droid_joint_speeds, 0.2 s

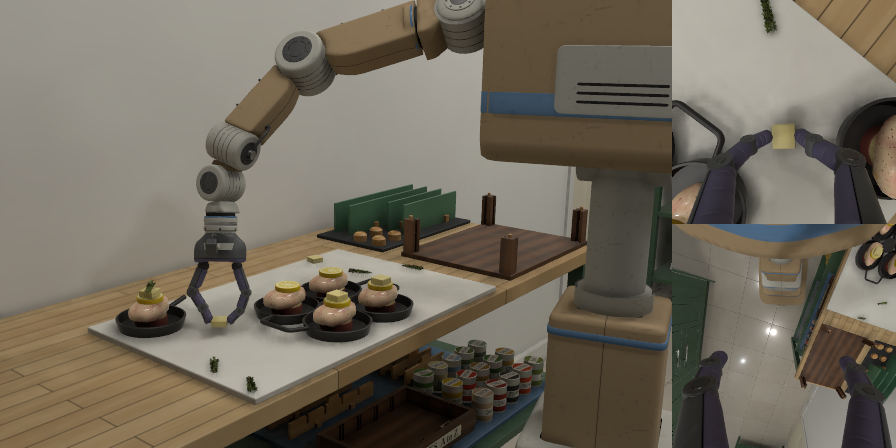R joints 158 -16 -116 79 -47 72 108, 281 30 536, 0 0 -100, 0 100 0, 126, tips 0 -74 146, 0 74 147. L joints -42 75 -86 57 27 22 31, -224 642 41, -23 -10 -97, -41 91 0, 24, tips 0 20 146, 0 -21 147. Torso joints 704. Base. Camera -1359 -126 544, 88 42 -24, 43 -90 0

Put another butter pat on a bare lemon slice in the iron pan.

[0.00, 0.01, 0.00, 0.01, 0.00, 0.00, 0.00, 0.00, 0.000, 0.000, 0.000, 0.000, 0.000, 0.000, 0.31, 0.77, -0.15, 1.42, -0.32, -0.77, -0.97, 0.93, 0.000, 0.000, 0.000, 0.000, 0.000, 0.000, 0.000, 0.000, 0.000, 0.00]
